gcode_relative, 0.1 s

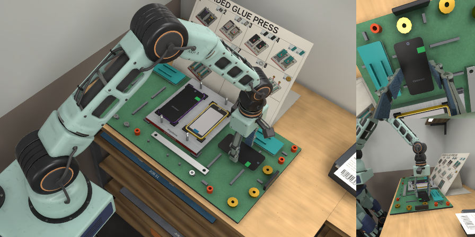R 497 -255 37, 0 0 -100, -99 13 0, 64. Base. Camera -250 -516 1137, 52 34 -78, 56 -83 1

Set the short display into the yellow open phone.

G91 G1 X0.2 Y0.7 Z7.3 A0.0 B0.0 C0.5 S54.5
